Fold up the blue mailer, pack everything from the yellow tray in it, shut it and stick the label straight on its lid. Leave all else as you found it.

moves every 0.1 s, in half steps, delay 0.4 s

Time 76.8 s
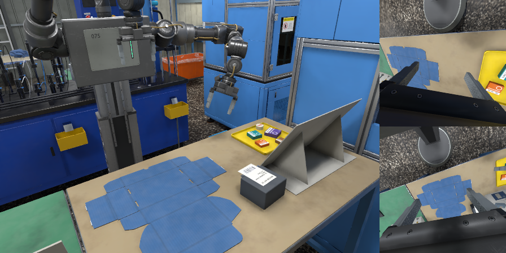C526 R449548496500600500589500546110e398466460 L526616525463589474588542521110e556541603

L403506464485552487500e499498372
L420504475487550484500e494484377
L436502484488550482500e488470380
L452502493490546480500e484460389
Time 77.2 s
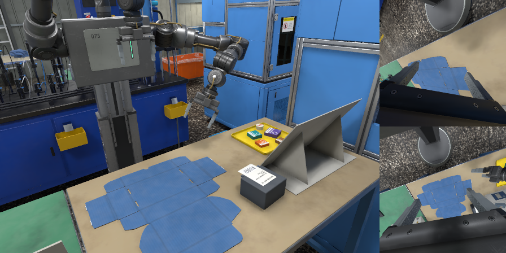C526 R449548496500600500589500546110e398466460 L500623511455587479589542485110e558552580

L469500496491542477500e479454396
L482500500491538477500e480452412
L492500502493536477500e478448419
L501500504494532479500e476450431
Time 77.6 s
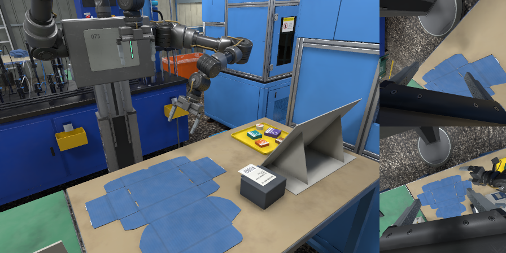C526 R449548496500600500589500546110e398466460 L483624505458590486581530450110e557550554

L509498502496526480500e476452442
L513498504496522482500e481458455
L513496502497518486500e485464466
L511498502498514488500e486474472
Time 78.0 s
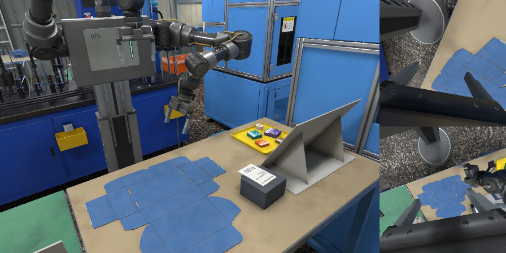C526 R449548496500600500589500546110e398466460 L478624505470595490568514428110e553540536

L507500503498508492500e490482480
L504498501499504496500
hold
hold
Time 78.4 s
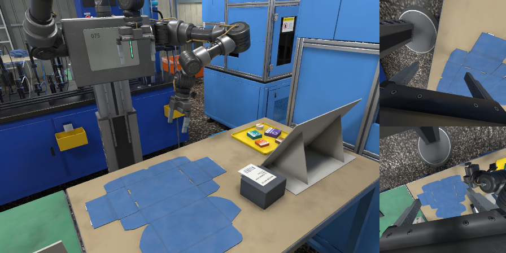C526 R449548496500600500589500546110e398466460 L481624506480598492556504417110e549532526

hold
R505526485502538498460 L488504492500500500460
R512552467505578495460 L476510484500500500460
R513568455507600495460 L469512478500500500460
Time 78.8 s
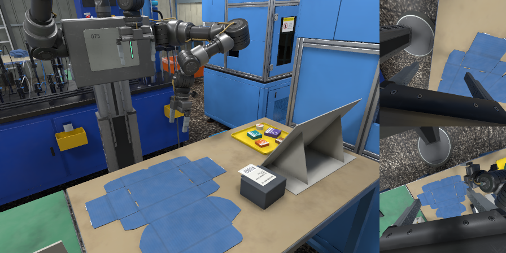C526 R449548496500600500589500546110e398466460 L482624506483598492553502415110e548529524

R513566453509600494500 L469512476500500500460
R514566456509600496460 L469512480500500500460
R515564462509600496460 L470512482500500500460
R515564462510600498460 L470512484500500500460
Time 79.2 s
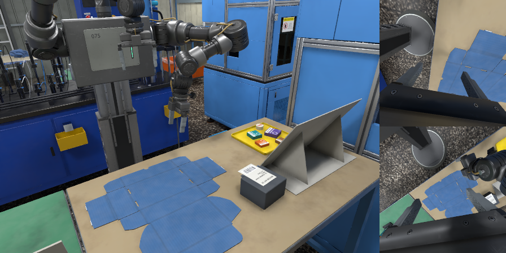C526 R450555492502600502599498514102e399471456 L479625504483598491553502415086e546530521

R515564460512600498460 L472512481500500500464
R514566456514600497460 L471512479
R514564456514600499461 L471512477
R514564458516598501500e487564466 L469512480
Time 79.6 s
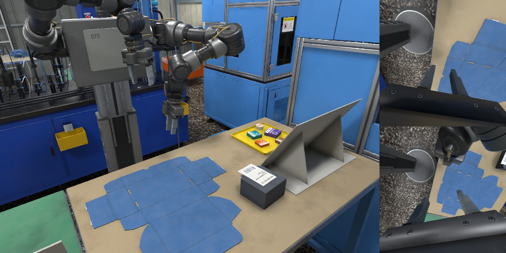C526 R453568483507600505584497447060e400484446 L473627500483598492553502415028e540533513

R515564460516598501500 L470512484
R516564460519600502500 L470512484
R514564458519598502500 L472512481e472504473
R514566456521598504500 L471512479e470504473
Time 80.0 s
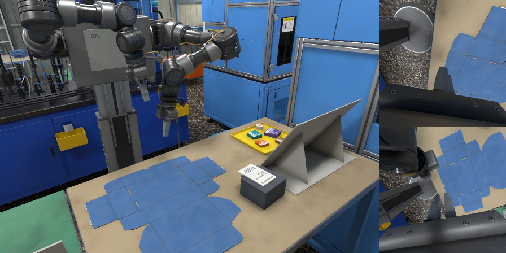C526 R456581475512599508530504405003e398499437 L467630496483598492553502415000e535535507

R514564458521596504500 L472512481
R514564458524598506500 L472512483
R515564460524598506500 L476514484
R516566458526598507500 L479516488
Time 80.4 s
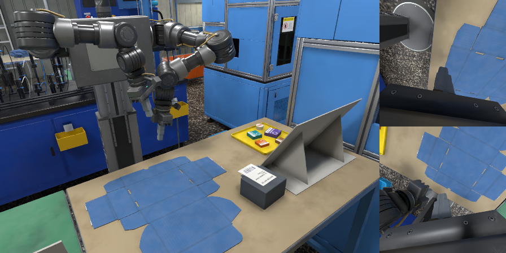C526 R459593468516598511471516406000e395513431 L462632493483598492553502415000e529538502

R516564458528598507500 L482518489
R516564458528596509500 L484520491
R514566458528596509500 L486520493
R514564458531594510500e489562504 L491522496
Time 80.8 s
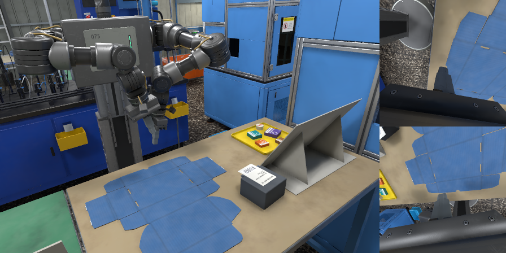C526 R462608458522596514414526456000e392528428 L456635489483598492553502415000e523540498

R515564460531594510500 L494522499
R515564462531588510500 L494524501
R511566465529582511500 L496526501
R509568472524562507500 L498526502
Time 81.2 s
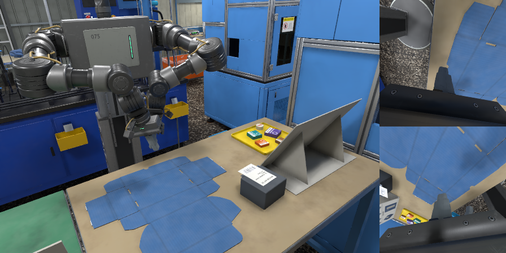C526 R465621450527595518406522525000e388542427 L453639487483598492553502415000e520544496

R507570482515542505500 L499526504
R504574491507522503500 L499526504
R502570498 L498526502
R500546500 L498516502
